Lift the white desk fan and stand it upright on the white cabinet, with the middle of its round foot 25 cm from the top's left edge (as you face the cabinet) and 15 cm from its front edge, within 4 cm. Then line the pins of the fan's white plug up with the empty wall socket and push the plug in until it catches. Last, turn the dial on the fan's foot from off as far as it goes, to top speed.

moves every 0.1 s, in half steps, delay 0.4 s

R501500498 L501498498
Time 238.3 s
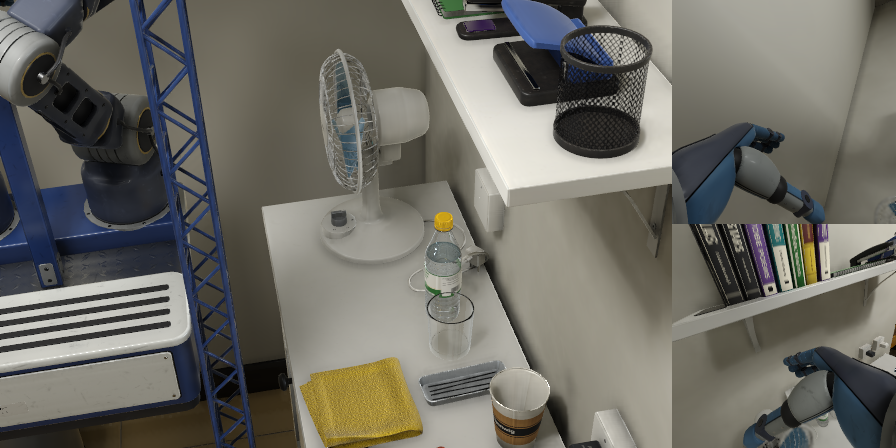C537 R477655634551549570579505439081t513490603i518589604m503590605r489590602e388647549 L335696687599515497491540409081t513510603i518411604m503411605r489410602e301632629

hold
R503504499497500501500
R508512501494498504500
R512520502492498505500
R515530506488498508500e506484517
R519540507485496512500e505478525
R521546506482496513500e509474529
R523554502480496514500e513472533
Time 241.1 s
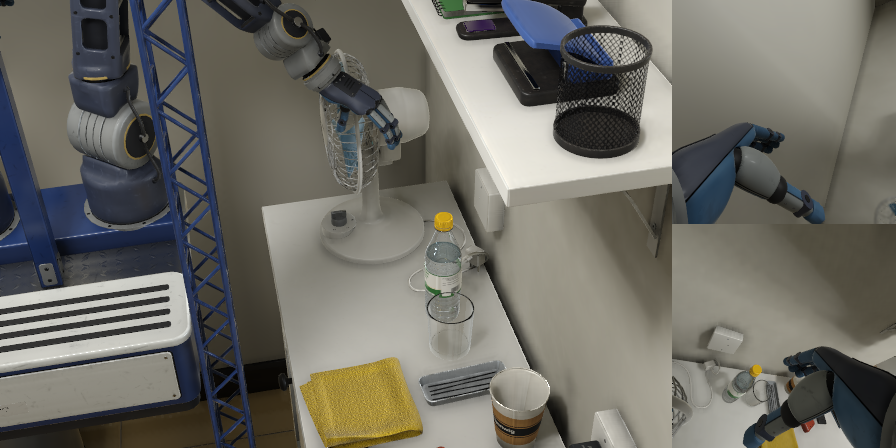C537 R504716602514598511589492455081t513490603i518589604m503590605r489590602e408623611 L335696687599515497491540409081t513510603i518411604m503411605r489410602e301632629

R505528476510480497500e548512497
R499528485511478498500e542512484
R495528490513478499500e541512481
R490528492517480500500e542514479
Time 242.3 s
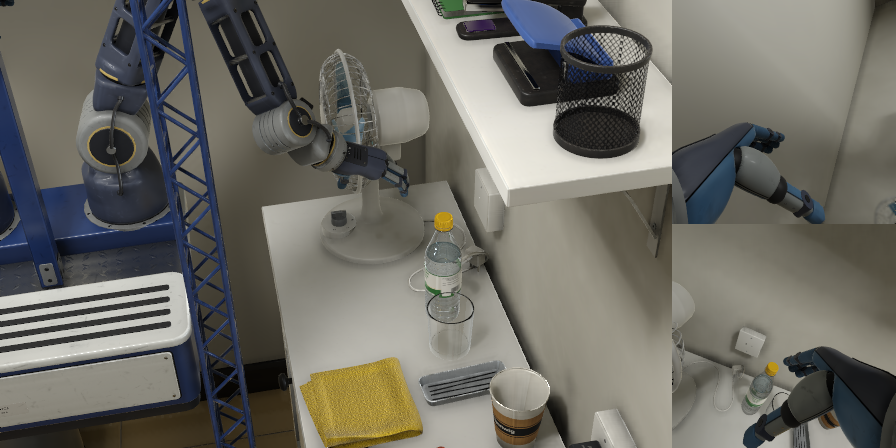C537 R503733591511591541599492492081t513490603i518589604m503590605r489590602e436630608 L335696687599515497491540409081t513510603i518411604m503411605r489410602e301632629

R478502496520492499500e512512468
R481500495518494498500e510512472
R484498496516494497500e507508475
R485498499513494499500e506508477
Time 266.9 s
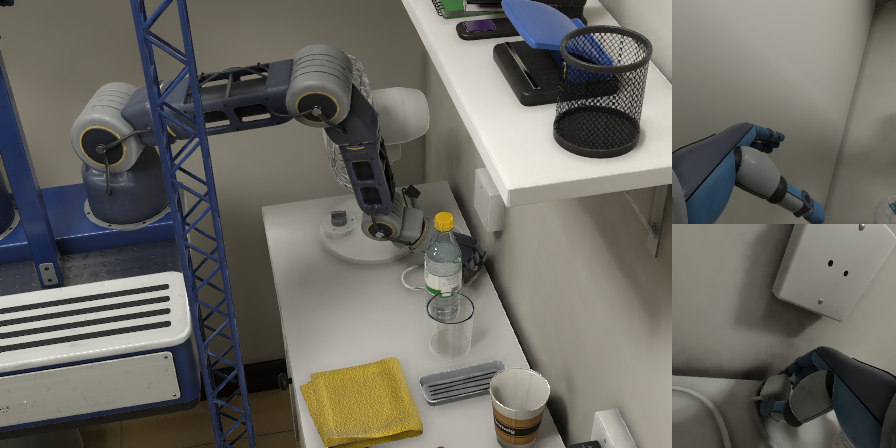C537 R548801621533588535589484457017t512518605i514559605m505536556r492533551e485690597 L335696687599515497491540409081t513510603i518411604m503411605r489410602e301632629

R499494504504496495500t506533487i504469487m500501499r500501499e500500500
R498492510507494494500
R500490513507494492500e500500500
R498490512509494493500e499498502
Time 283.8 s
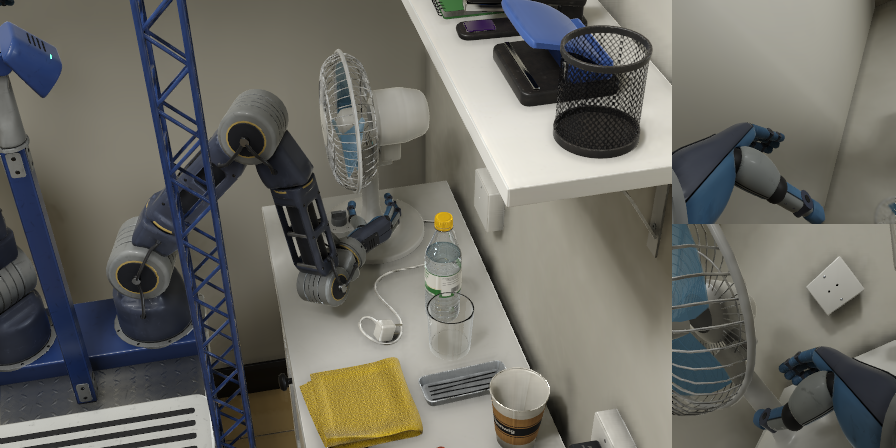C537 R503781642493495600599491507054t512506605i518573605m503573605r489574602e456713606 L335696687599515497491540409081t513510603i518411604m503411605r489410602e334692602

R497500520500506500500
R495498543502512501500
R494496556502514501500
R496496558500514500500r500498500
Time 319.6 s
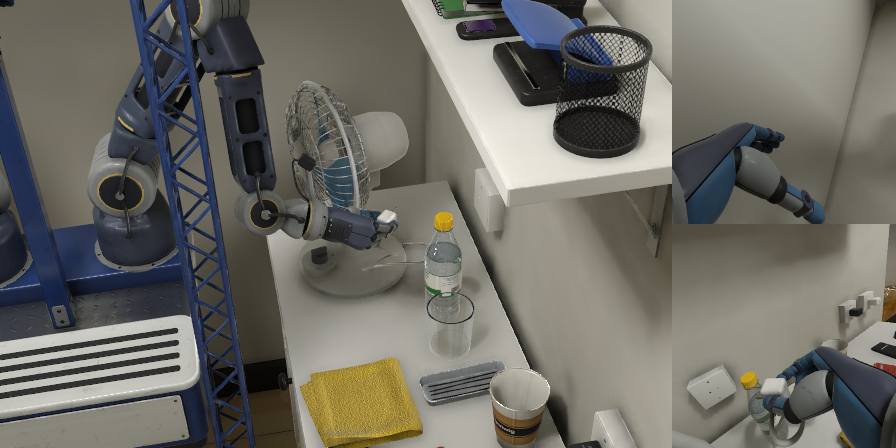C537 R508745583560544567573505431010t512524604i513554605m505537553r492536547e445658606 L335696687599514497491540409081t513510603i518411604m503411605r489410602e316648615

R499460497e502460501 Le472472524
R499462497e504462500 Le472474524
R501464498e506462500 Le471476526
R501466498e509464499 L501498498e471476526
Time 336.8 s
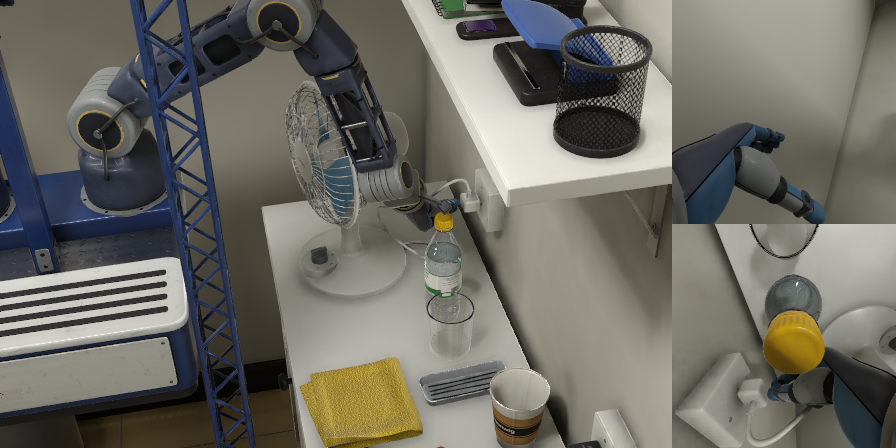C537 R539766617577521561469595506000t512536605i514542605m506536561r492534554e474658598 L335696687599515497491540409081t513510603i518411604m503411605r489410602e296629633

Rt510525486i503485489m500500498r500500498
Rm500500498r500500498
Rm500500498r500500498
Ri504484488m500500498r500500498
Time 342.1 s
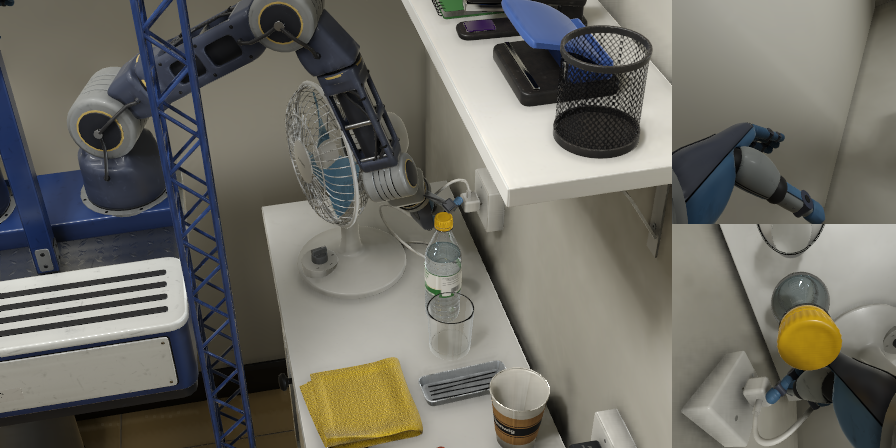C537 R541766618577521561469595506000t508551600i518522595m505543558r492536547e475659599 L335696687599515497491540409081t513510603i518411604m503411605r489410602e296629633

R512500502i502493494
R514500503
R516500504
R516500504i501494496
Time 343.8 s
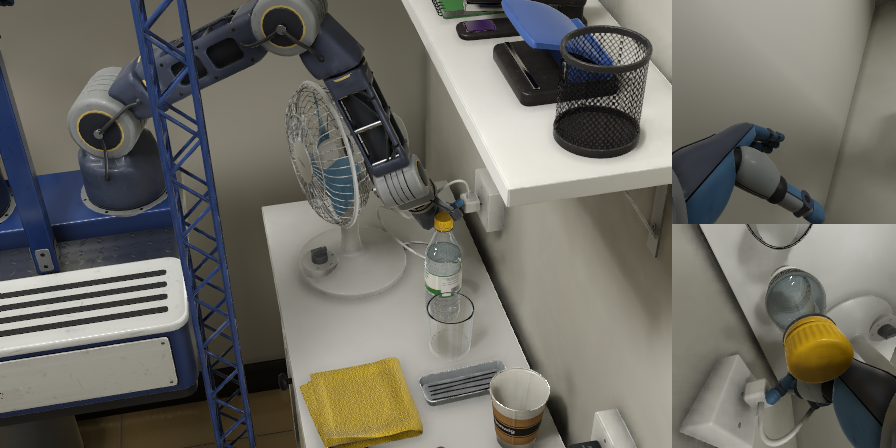C537 R540766617574525562457589515000t508552599i518521594m505544558r492536547e476660598 L335696687599515497491540409081t513510603i518411604m503411605r489410602e296629633

R493498502513526522500t502487503i497516504m500498501r500499503
R494498500513526522500t503483503i497518504
R494496500514526520500t506488502i498512502m500499500
R494496500514528520500t504491501i499508501
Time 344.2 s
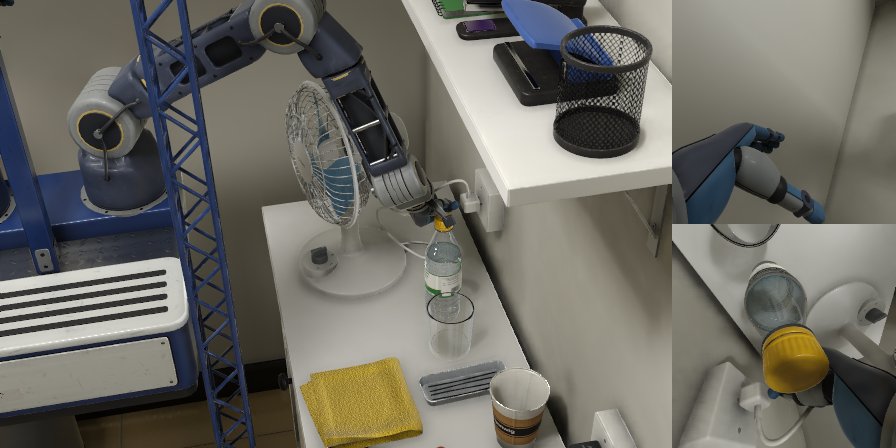C537 R539765617578529556450583527000t507544601i516534601m505539562r492535553e475659598 L335696687599515497491540409081t513510603i518411604m503411605r489410602e296629633

R496496500514528520500
R497496501514526520500t501496500i500505500
R497496501513526522500t500498500i500502500
R499498502513526522500t500499500
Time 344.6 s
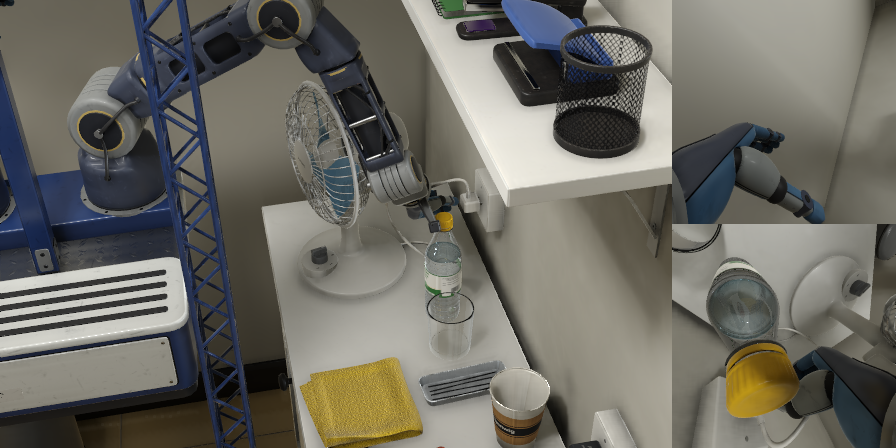C537 R537765617583538541445569547006t511527604i513552605m505537563r492534555e474657600 L335696687599515497491540409081t513510603i518411604m503411605r489410602e296629633

R501498503514526520500t500503500i500498500
R504498501514528520500t501507499i501494499m500500499r500500499
R504496501514528520500t500501500i500499500m499500500r499500500
R504496501513526522500t500505499i500495499m500500499r500500499
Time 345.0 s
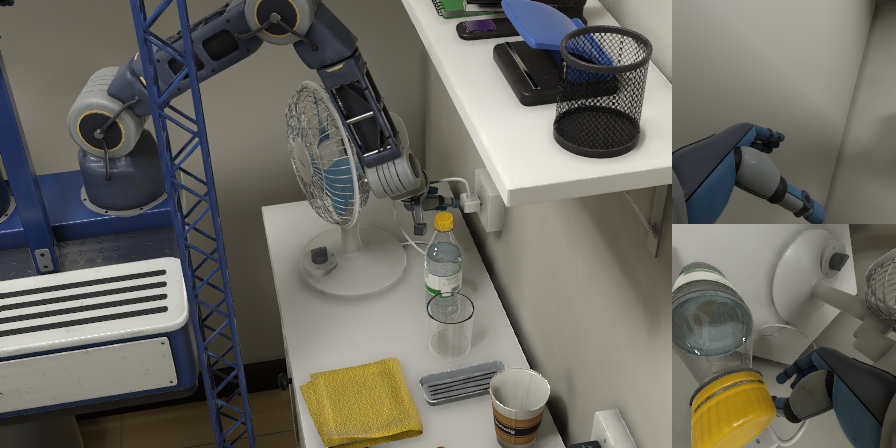C537 R537765617583548528447555565012t512522605i513557605m505537563r492534555e474656601 L335696687599515497491540409081t513510603i518411604m503411605r489410602e296629633

R504498501513526522500t500499500i499500500m500500501r500500501
R504498501514526520500t500505499i500495499m500500499r501500500
R504498501514526520500t500501501i500499501m500500501r500500501
R506496502514528520500t500506499i501494499m500500499r500500499
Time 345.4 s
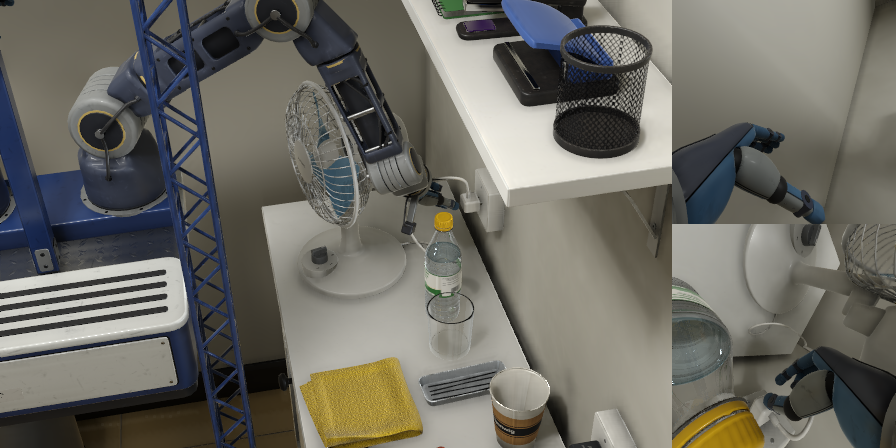C537 R537765617580558517454540580007t513526604i513554605m505537562r491534555e474656602 L335696687599515497491540409081t513510603i518411604m503411605r489410602e296629633

R506496502514528520500t500501501i500499501m500500501r499500500
R504498501512524519500t500505498i501494498m500500499r500500499
R504498500511520517500t500498500i500502500m500500501r500500501
R504498500508516514500t500499500i500501500
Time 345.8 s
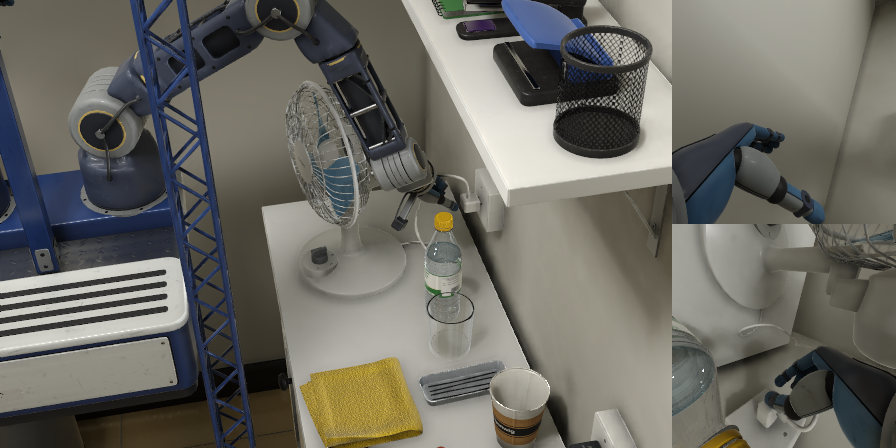C537 R538765618572569508466525591003t513528604i513551605m505537562r492534555e474656603 L335696687599515497491540409081t513510603i518411604m503411605r489410602e296629633

R503498499507512509500
hold
hold
hold
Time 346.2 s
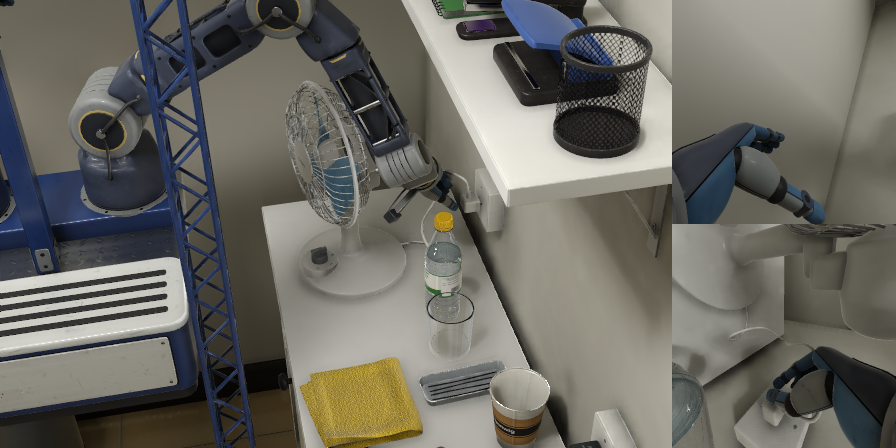C537 R539765618564577503479514597000t513532603i514546604m505537562r491534555e474656604 L335696687599515497491540409081t513510603i518411604m503411605r489410602e296629633

hold
hold
Rr501500499
hold
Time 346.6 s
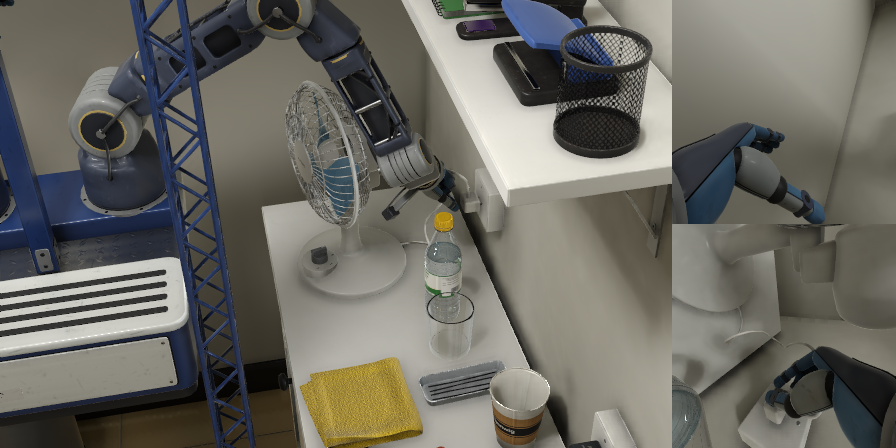C537 R539765618561579502483510598001t513530604i513549605m505537563r491534556e474656604 L335696687599515497491540409081t513510603i518411604m503411605r489410602e296629633

R500500496
hold
hold
Rr499500500
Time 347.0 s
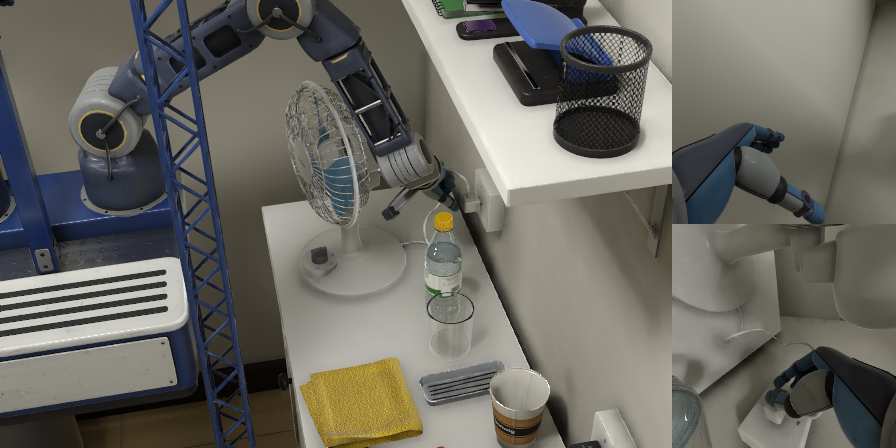C537 R539765618561579502483511598001t513529604i513549605m505537563r492534555e474656604 L335696687599515497491540409081t513510603i518411604m503411605r489410602e296629633

hold
hold
hold
Rr500500501
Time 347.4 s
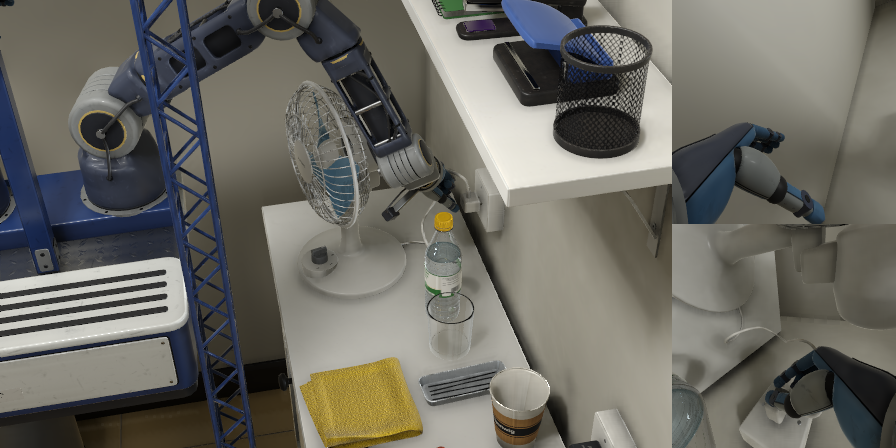C537 R539765618561579502483511598001t513529604i513549605m505537563r492534555e474656604 L335696687599515497491540409081t513510603i518411604m503411605r489410602e296629633

hold
hold
R504498500
R510498502
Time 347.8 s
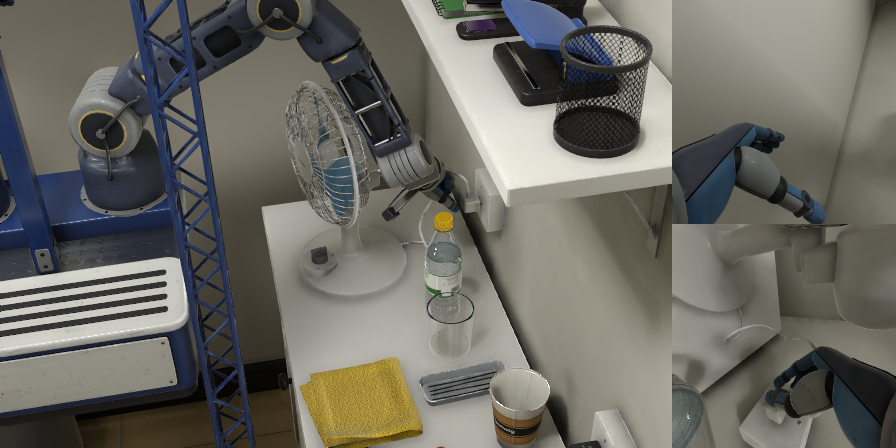C537 R539765618561579502483511598001t513529604i513549605m505537563r491534556e474656604 L335696687599515497491540409081t513510603i518411604m503411605r489410602e296629633

R512498502
R512498502r500501500
R513498500
R515498501
R519500501500502500500t499502499i500498499m500500499r500500499
R523500500t498506498i500494498m500500498r500500498
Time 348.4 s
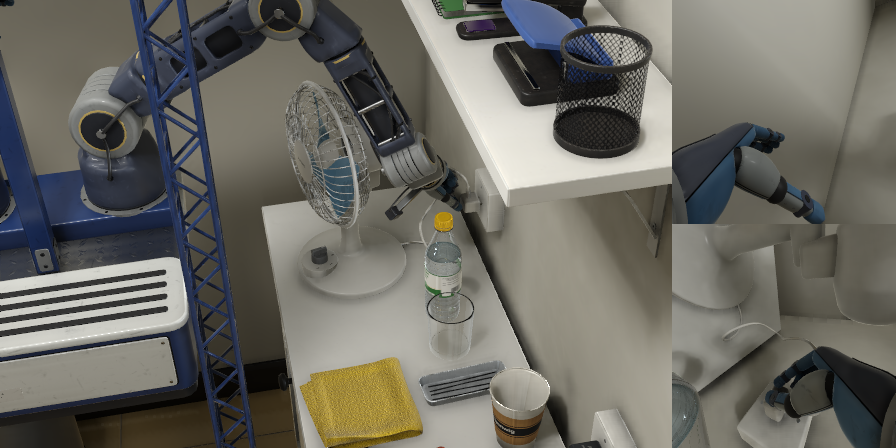C537 R541765619561579502483511598001t513529604i513549605m505537563r491534556e475657604 L335696687599515497491540409081t513510603i518411604m503411605r489410602e296629633

R528500500t498511497i500491497m500500497
R530500498t499513496i501489496r500500498
R530498498t498512495i501490496m500500497r500500498
Rt498510496i501494498r500500498
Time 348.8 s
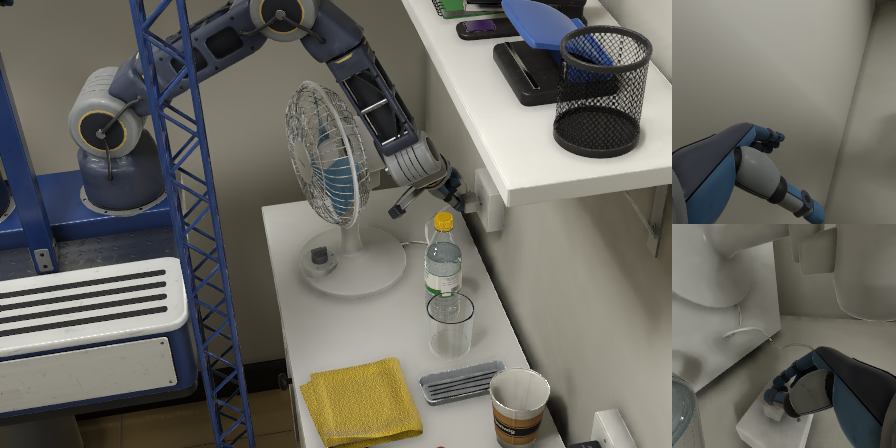C537 R541765619560580502483510598000t515529604i514548605m505537563r491535556e475658605 L335696687599515497491540409081t513510603i518411604m503411605r489410602e296629633

Rt497508497i500496499m500500497r500500498
Rt497507497r500500498
Ri499497500m500500497r500500498
Rt496506498i499498500r500500498
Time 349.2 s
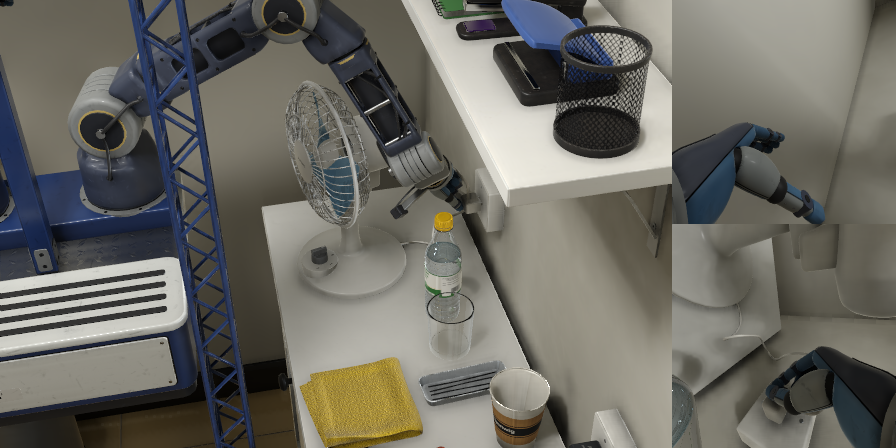C537 R542766620559581502483510598000t517534603i515541602m505537560r491535553e476659605 L335696687599514497491540409081t513510603i518411604m503411605r489410602e296629633

R527494497t497506498m500500498r500500498
R529492498t497505498i499500500m500500498r500501498
R532492499t497505499i499501501r500501498
R534492500t497504499m500501498r500501498
R534490500t497505499r500501498
hold
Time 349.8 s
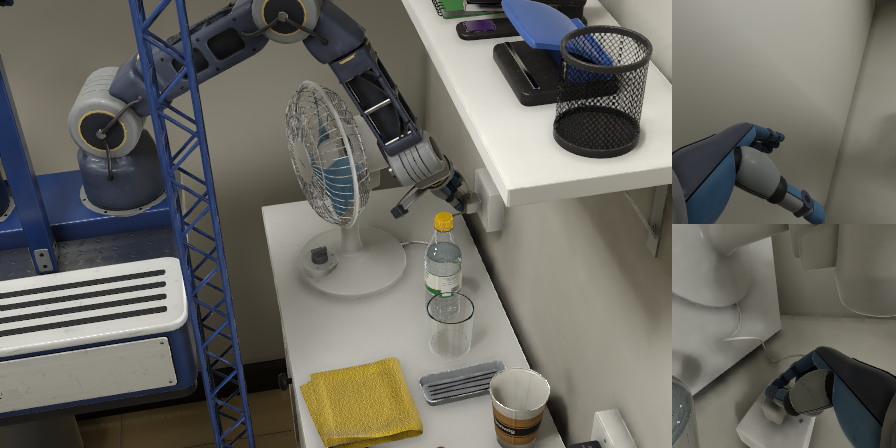C537 R542766620559581502483510598000t517533603i515541602m505537555r491535549e476659605 L335696687599514497491540409081t513510603i518411604m503411605r489410602e296629633

R533492497
Rt496503499i499501501
Ri499502501m500500501
Rt496502499r500499501
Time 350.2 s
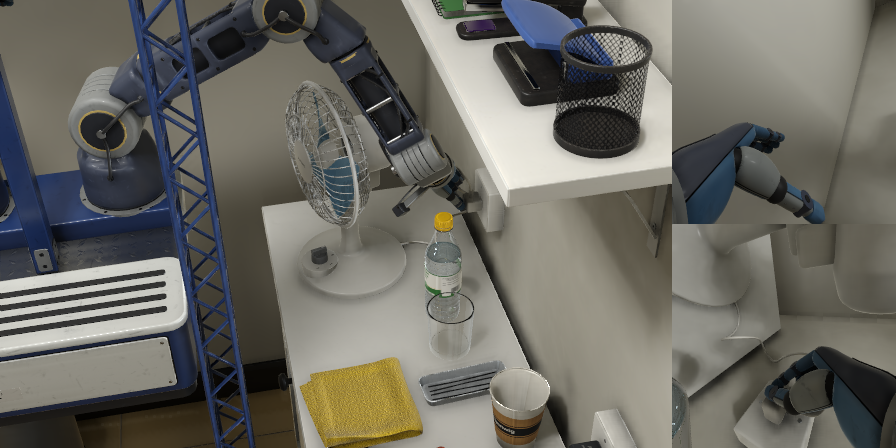C537 R543766620559581502483510598000t518534603i515541602m505538553r491536547e476659606 L335696687599514497491540409081t513510603i518411604m503411605r489410602e296629633

Ri499503502m500499502
R530492498t496503499i499501501
R515492495t496505498i499499500m500499500
R499492491t496506498m500500499
R485488490502500494500t496503499i499500500m500500501r500500502
R474480490504500495500t497496501i499506502m500500504r500499505
R476462489507500494500t498491501i499510502m500498506r500498507
R485444488507498492500t499489502i499511502m500500506r500499506
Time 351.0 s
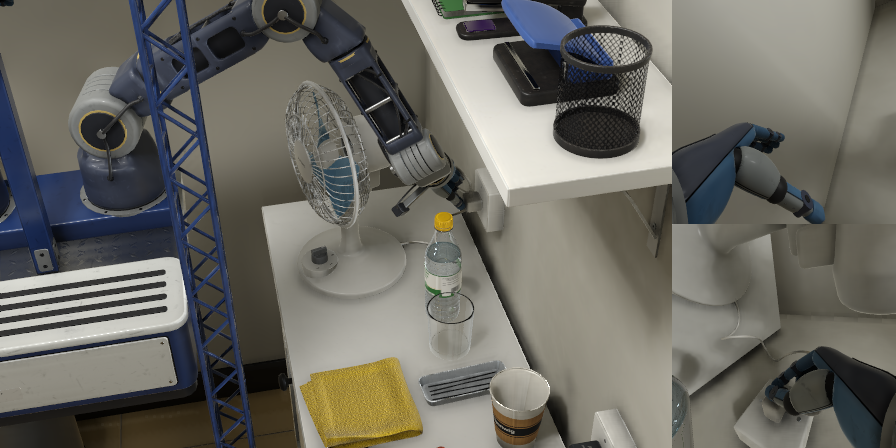C537 R543765620560580501484510598000t516534603i515543603m505537554r491535548e476658606 L335696687599515497491540409081t513510603i518411604m503411605r489410602e296629633

R492434488510498491500t499490501i499509501m500500504r500499505
R493436491510500491500i499506500m500501503e469464480
R495448492509500493500t500495500i500505500r500500501
R496460492507498494500i500503500r500500499
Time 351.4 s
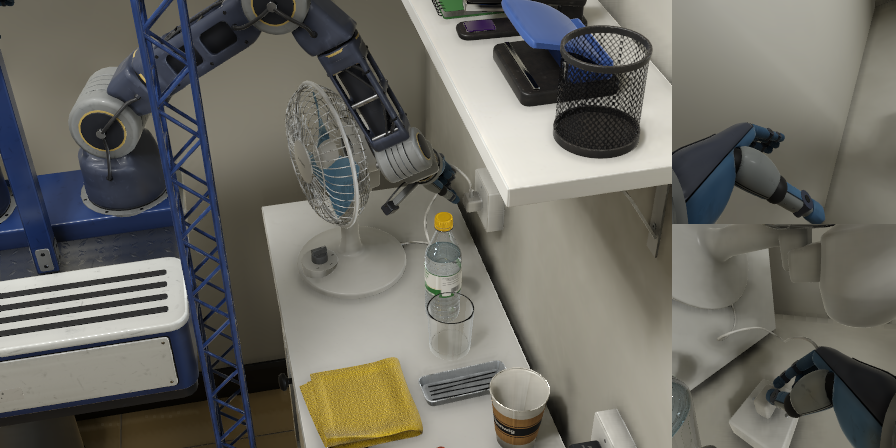C537 R539759618563577504484508598001t513529604i514550605m505536559r491534553e472654603 L335696687599515497491540409081t513510603i518411604m503411605r489410602e296629633

R498480495t500498500i500502500
R499492497501500498500
hold
hold
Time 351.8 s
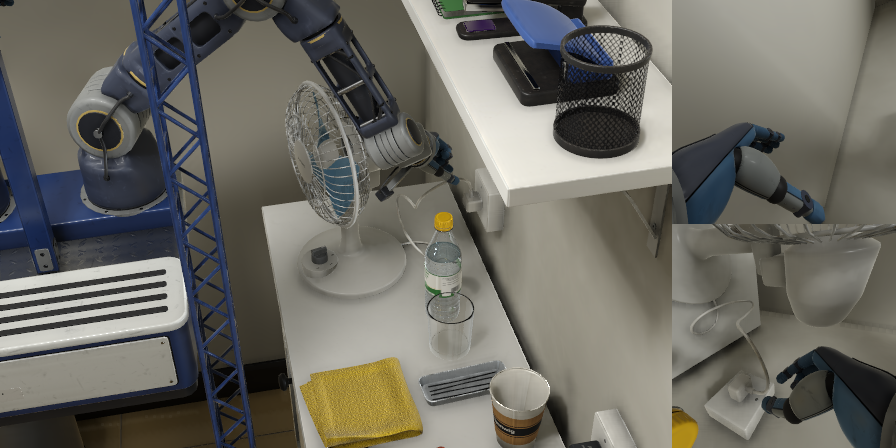C537 R538747617568573509484503599014t513521605i513558605m505537562r491533557e466646600 L335696687599515497491540409081t513510603i518411604m503411605r489410602e296629633

hold
hold
hold
hold
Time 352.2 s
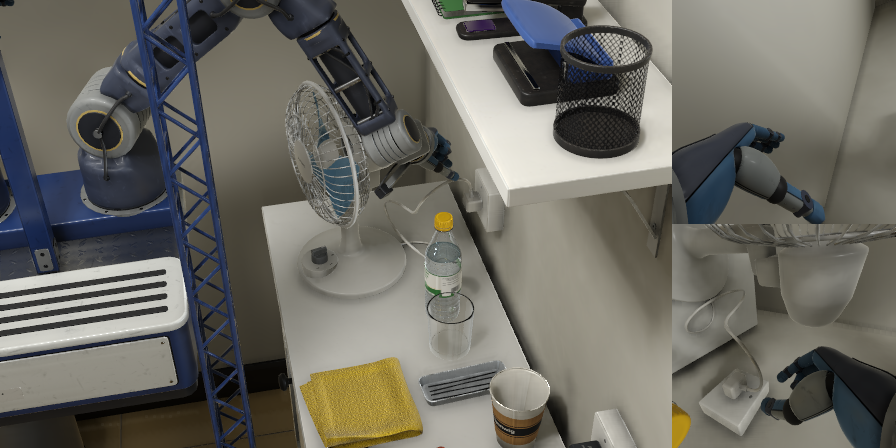C537 R537745616569572510483502599015t513520605i513559605m505537562r491533556e465645599 L335696687599515497491540409081t513510603i518411604m503411605r489410602e296629633

hold
R504482508495498496500
R506460519488494491500t500499500
R505440532481490489500
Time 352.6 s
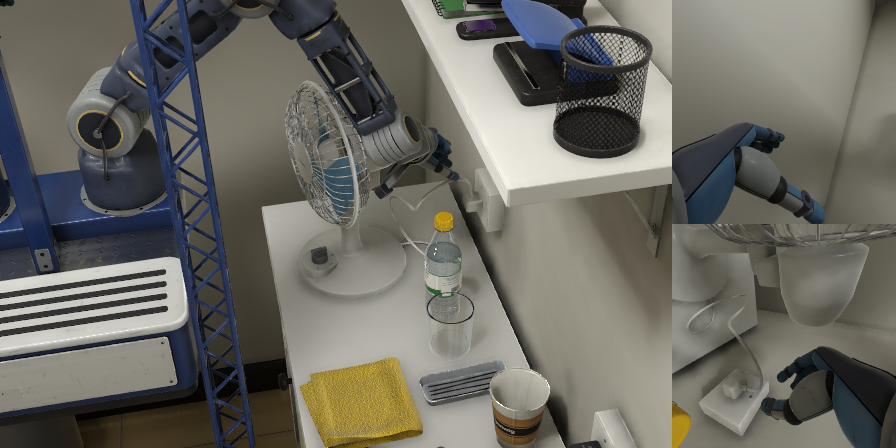C537 R537745616569572510483502599015t513520605i513559605m505537562r491533556e465645599 L335696687599515497491540409081t513510603i518411604m503411605r489410602e296629633

R504428540478490485500i500501500
R502424552475488482500
R496426558471486481500t500499500
R490434562471486481500
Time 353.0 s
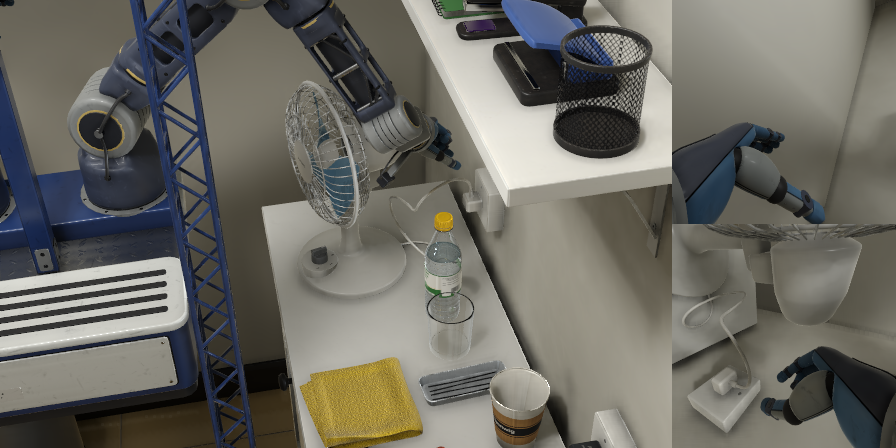C537 R538740619571570508481509598016t513520605i513559605m505537562r491533556e463642602 L335696687599515497491540409081t513510603i518411604m503411605r489410602e296629633

R485442565471486481500i500501500
R480454565470486483500
R475464568470486483500t500499500
R469476567470484483500
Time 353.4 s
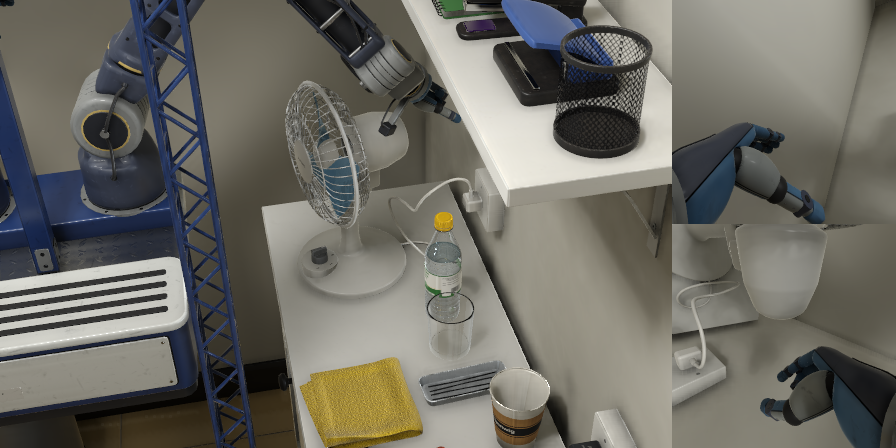C537 R538724631580560502474531592017t512519605i513560605m505537562r491533556e452632611 L335696687599515497491540409081t513510603i518411604m503411605r489410602e296629633

R464486568470484484500
R459498564469484486500
R456506562469484486500t500499500i499501500
R453514557469482486500
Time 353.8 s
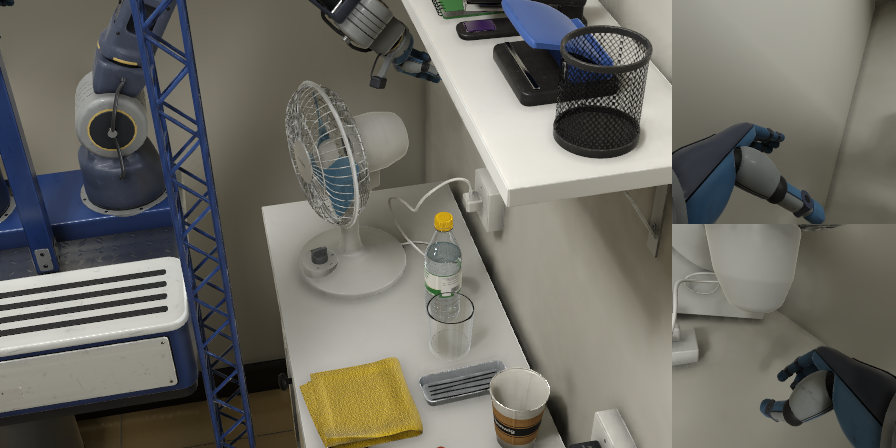C537 R533714647588547499471557577018t512518605i513561605m505537562r491533556e438624620 L335696687599515497491540409081t513510603i518411604m503411605r489410602e296629633

R450524554470482489500
R450530550469484491500i500501500
R447534546467484490500t500499500e484506549
R444536541467482490500e485506548
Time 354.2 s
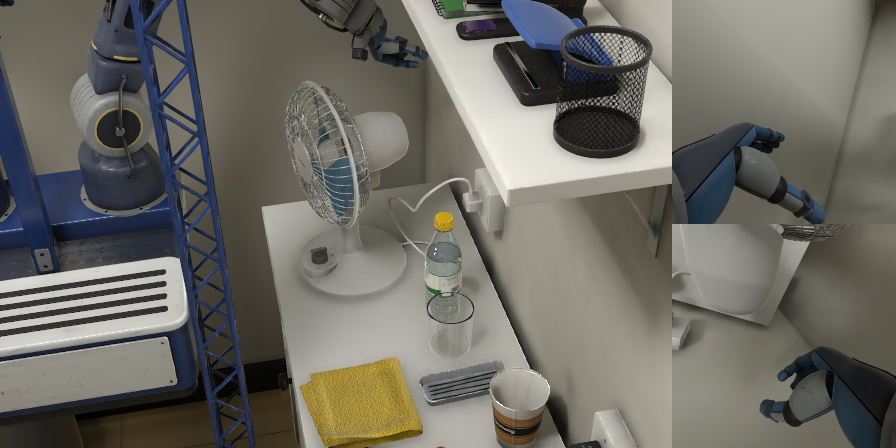C537 R524715661593537500469576557019t512517604i512561605m505537562r491533556e433623626 L335696687599515497491540409081t513510603i518411604m503411605r489410602e296629633

R443538534469482493500i500501500
R443540528469482493500
R442542523467482492500t500499500
R442544519467482490500
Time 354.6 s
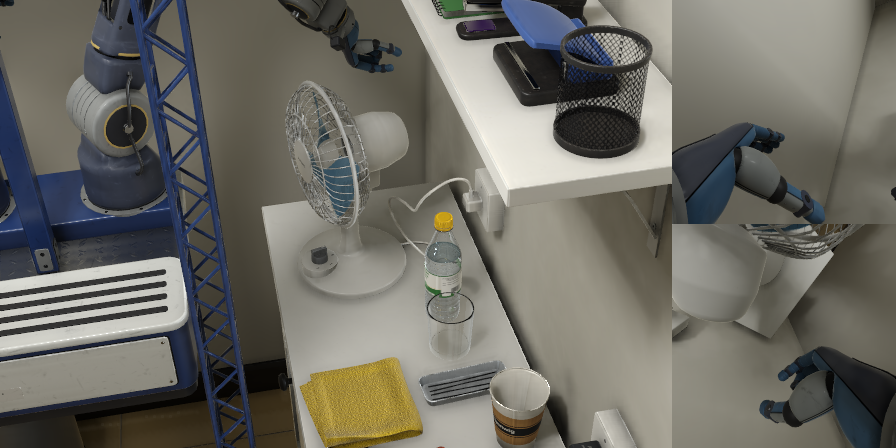C537 R514721671595531504469588537020t512517604i512562605m505537562r491533556e430623632 L335696687599515497491540409081t513510603i518411604m503411605r489410602e296629633

R443542515469482491500
R443542509469482491500
R443544504467484490500i500501500
R445546499467484490500
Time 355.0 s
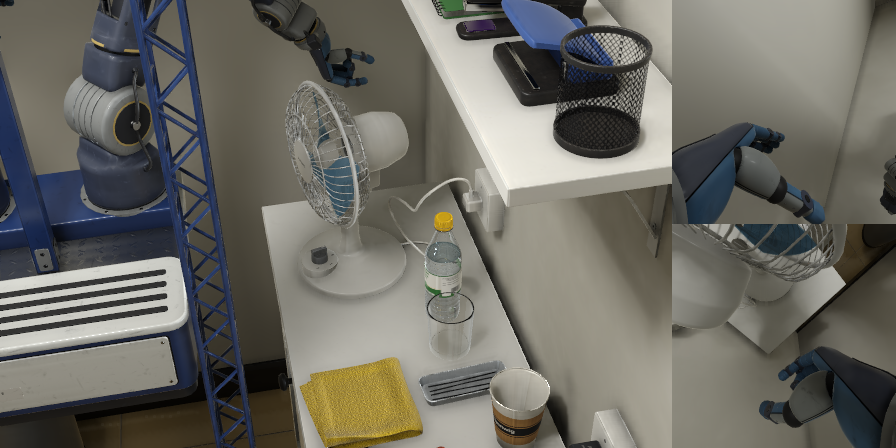C537 R500731678596526511473596507021t512516604i512563605m505537562r491533556e428626644 L335696687599515497491540409081t513510603i518411604m503411605r489410602e296629633

R447548493467484490500t500499500
R448552485467484492500
R450556479467486492500i500501500
R455558473467486492500e504554565
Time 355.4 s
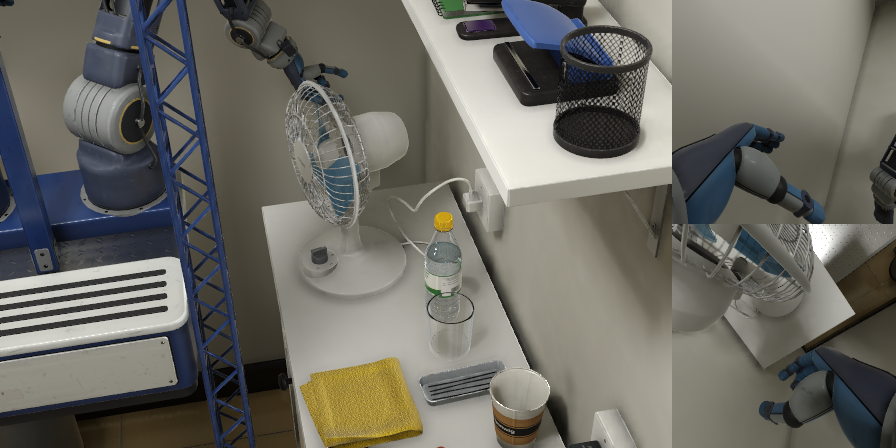C537 R488740680596522517481596481022t512516604i512563605m505537562r491533556e427631654 L335696687599515497491540409081t513510603i518411604m503411605r489410602e296629633

R460560464467486492500t501499500
R465562455467488492500
R469562452464490493500t500498500i500501500
R475560446464492493500t500499500
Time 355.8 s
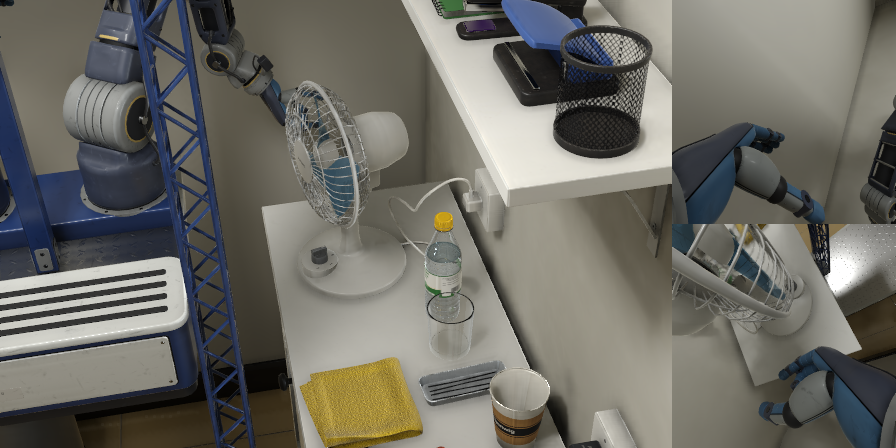C537 R478751677595521522490590458023t512515604i512564605m505537562r491533556e426638664 L335696687599515497491540409081t513510603i518411604m503411605r489410602e296629633

R479560441464492493500t500499500
R483556436464490493500
R486552435463490495500t500499500i500501500
R489548432463492495500
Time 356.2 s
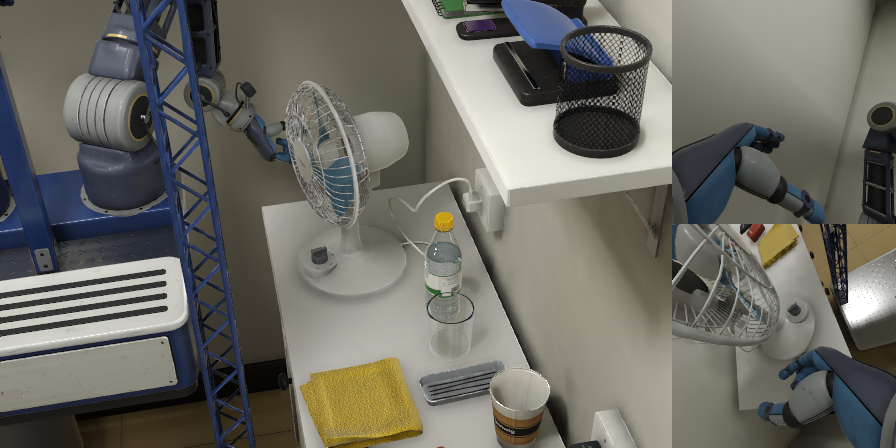C537 R471764668594522525499577436024t513514604i512565605m505537562r491533556e426653679 L335696687599515497491540409081t513510603i518411604m503411605r489410602e296629633

R492544431464490493500t500499500
R493538431464490493500
R495534432464490493500t500499500e494608517
R498528431466490494500
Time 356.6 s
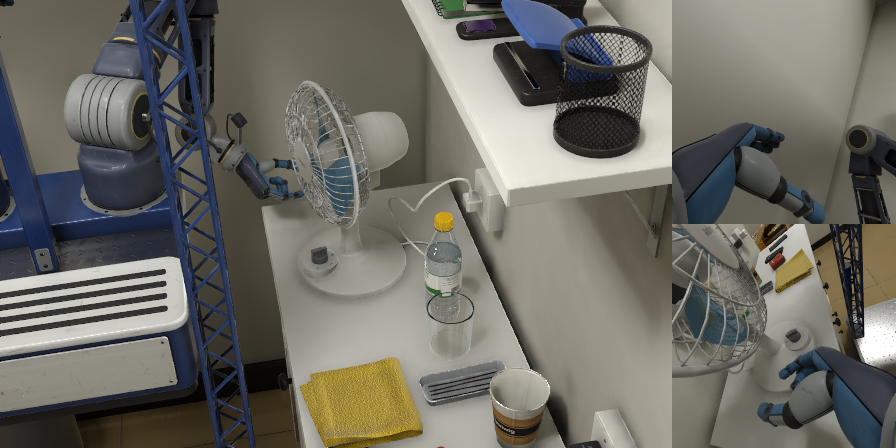C537 R467776654594524526508556418025t512513604i512565605m505537562r491533556e425674692 L335696687599515497491540409081t513510603i518411604m503411605r489410602e296629633

R498524435468490495500
R498514459480492497500e469564508
Re456528509
Re452508510
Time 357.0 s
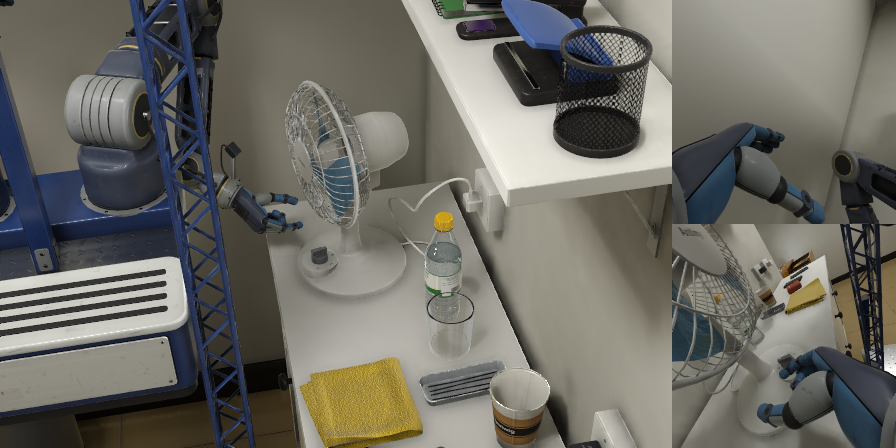C537 R466785640593526526517532407026t512513604i512566605m505537562r491533556e423698698 L335696687599515497491540409081t513510603i518411604m503411605r489410602e296629633

R499504487494498500500i500501500e459524506
R499510461479494499500e463562497
R499516446469490497500t500499500e478584490
R498514448469488497500e489582483
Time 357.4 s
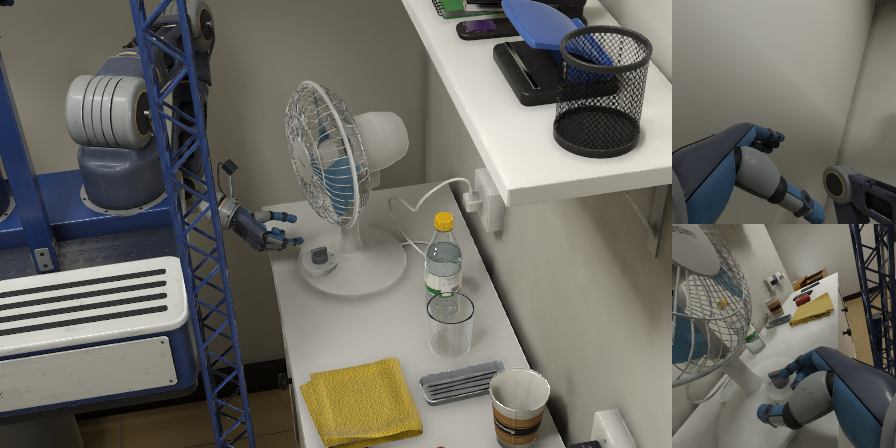C537 R466787633592527527522520405026t512512604i512566605m505537562r491533556e414713700 L335696687599515497491540409081t513510603i518411604m503411605r489410602e296629633

R496514458475490499500i500501500
R495512473480492501500
R497508486487494501500
hold
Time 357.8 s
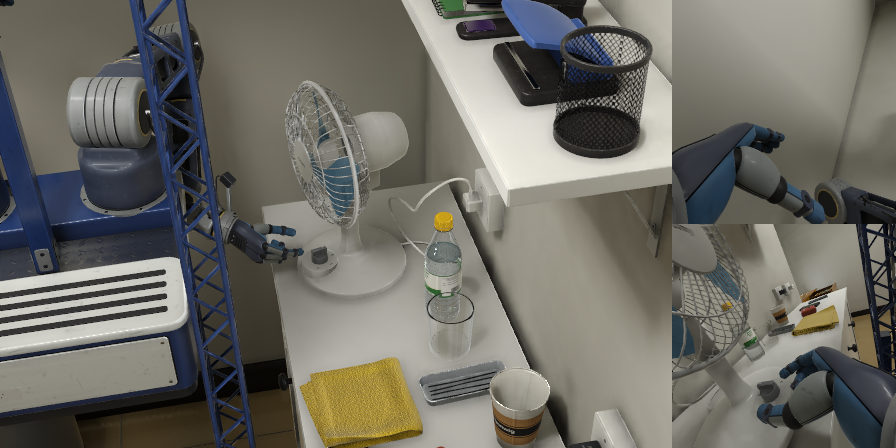C537 R466790624591531528529501404027t512512604i512567605m505537562r491533556e409728698 L335696687599515497491540409081t513510603i518411604m503411605r489410602e296629633

hold
hold
hold
hold
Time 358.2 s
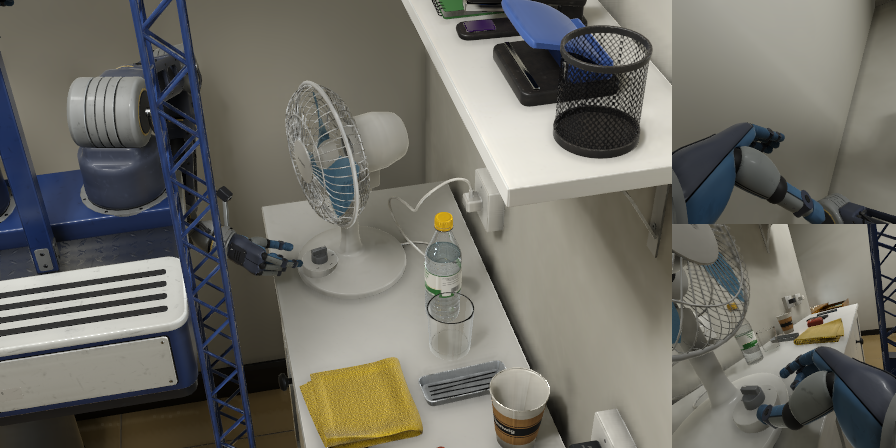C537 R465792620589534529533492406028t512512604i512567605m505537562r491533556e407735696 L335696687599515497491540409081t513510603i518411604m503411605r489410602e296629633

hold
R508500496500492500500
R514504497502484501500
R520508497504476501500
R527508497503472503500
R530510500503470503500e512552474
R531510503504472501500t500501500i500499500e535542475
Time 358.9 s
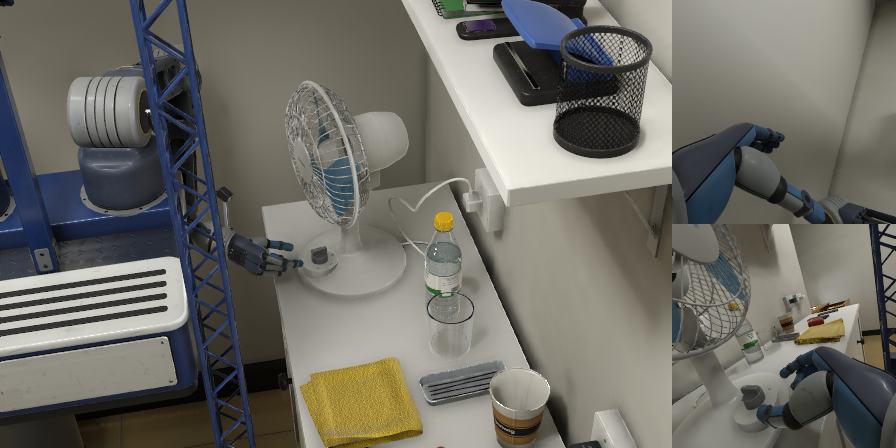C537 R466793620588534532537492407028t512512604i512567605m505537562r491533556e406738695 L335696687599515497491540409081t513510603i518411604m503411605r489410602e296629633

R531512507502478501500t501506500i501495500m500500499r500501499e544526480
R527510512500484500500t500501500i500499500m499500500r500501500e543510488
R518506509e527500495
Rt500498500i500501500e510500497
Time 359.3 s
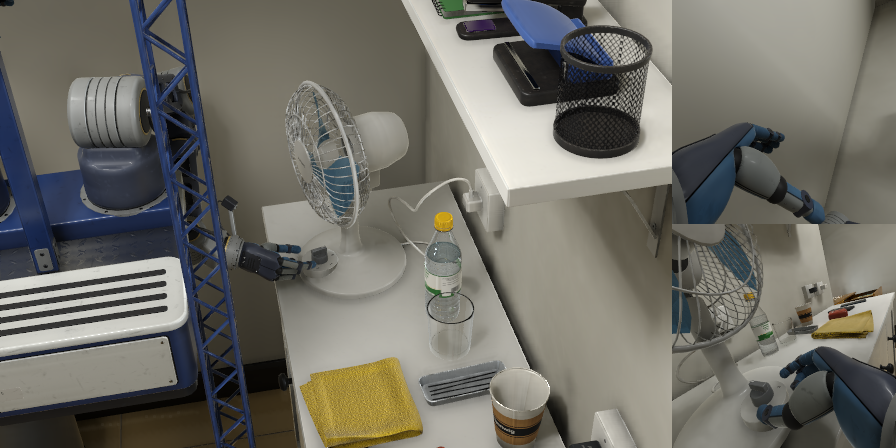C537 R471795621579535550555495417028t512512604i512567605m505537562r491533556e408749689 L335696687599515497491540409081t513510603i518411604m503411605r489410602e296629633

hold
Rt500506500i500494500m501500500
Rt500512500i500488500r500499500
Rt500512500i500488500
